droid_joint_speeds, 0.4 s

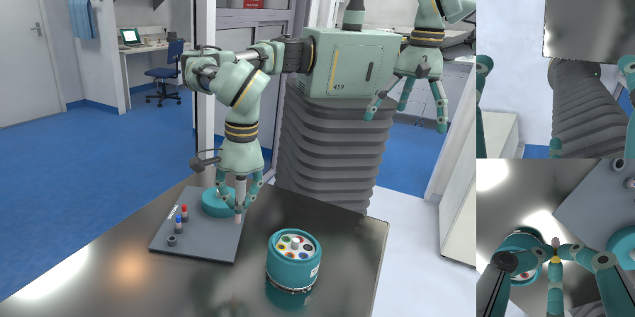R joints 88 53 -83 73 -131 117 -15, 557 -422 153, -1 2 -100, -100 7 1, 8, tips 0 -11 146, 9 5 146, -12 7 146. L joints 110 6 -85 88 -112 121 -48, 451 -43 308, 0 0 -100, 0 -100 0, 142, tips 0 82 147, 71 -41 147, -71 -41 147. Torso joints 424. Base. Camera 1069 -500 517, -88 13 -45, 12 99 5

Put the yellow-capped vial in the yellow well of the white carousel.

[-0.02, -0.33, -0.06, -0.11, 0.06, -0.09, -0.27, 1.00, 0.000, 0.000, 0.000, 0.000, 0.000, 0.000, 0.000, 0.000, 0.000, 0.00, 0.00, 0.00, 0.00, 0.00, 0.00, 0.00, 0.00, 0.000, 0.000, 0.000, 0.000, 0.000, 0.000, 0.000, 0.000, 0.000, 0.000, 0.000, 0.000, 0.000]
